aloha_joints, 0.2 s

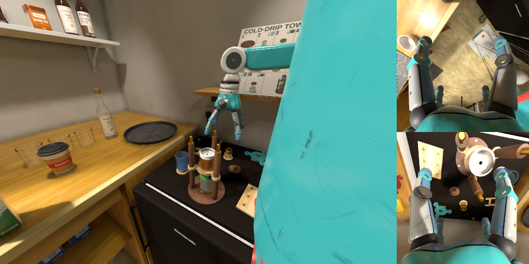R joints -19 82 9 122 80 -85 60, 273 -497 255, 0 1 -100, 81 -58 0, 126, tips 0 -73 123, 73 0 123, 0 72 123, -73 0 123. L joints 90 38 -65 86 -84 99 -23, 477 103 428, 0 0 -100, 0 -100 0, 126, tips 0 73 123, 73 0 123, 0 -73 123, -73 0 123. Torso joints 668. Base. Head -58 25. Camera 125 -78 445, 48 -77 -42, -85 -53 0
[1.579, 0.663, -1.143, 1.506, -1.465, 1.727, -0.394, 1.00, 0.000, 0.073, 0.123, 0.073, 0.000, 0.123, 0.000, -0.073, 0.123, -0.073, 0.000, 0.123, -0.327, 1.429, 0.154, 2.122, 1.391, -1.490, 1.052, 1.00, 0.000, -0.073, 0.123, 0.073, 0.000, 0.123, 0.000, 0.072, 0.123, -0.073, 0.000, 0.123, 0.668, 0.000, 0.000, 0.000, -1.010, 0.436]

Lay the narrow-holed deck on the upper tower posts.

[1.580, 0.663, -1.142, 1.505, -1.465, 1.727, -0.395, 1.00, 0.000, 0.073, 0.123, 0.073, 0.000, 0.123, 0.000, -0.073, 0.123, -0.073, 0.000, 0.123, -0.474, 1.367, 0.200, 2.081, 1.315, -1.426, 1.009, 1.00, 0.000, -0.073, 0.123, 0.073, 0.000, 0.123, 0.000, 0.073, 0.123, -0.072, 0.000, 0.123, 0.667, 0.000, 0.000, 0.000, -1.009, 0.436]
